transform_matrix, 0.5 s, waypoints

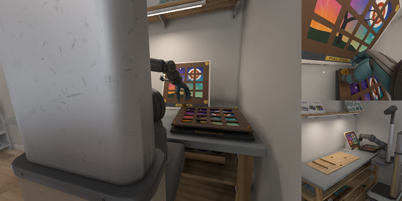R 539 -37 78, 0 0 -100, 77 -64 0, 39, tips 13 13 105, 18 65 105, 4 65 105. Base. Camera -322 -174 273, 91 36 -22, 35 -93 -6
matrix: 0.642 0.767 0.001 0.539 0.767 -0.642 -0.002 -0.037 -0.001 0.002 -1.000 0.078; gripper: 0.039; thumb: 0.013 0.013 0.105; index: 0.018 0.065 0.105; middle: 0.004 0.065 0.105
base: 0.000 0.000 0.000

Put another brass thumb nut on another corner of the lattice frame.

matrix: 0.115 0.993 -0.001 0.563 0.993 -0.115 -0.004 0.110 -0.004 -0.001 -1.000 0.085; thumb: 0.012 0.013 0.105; index: 0.017 0.065 0.105; middle: 0.004 0.064 0.105
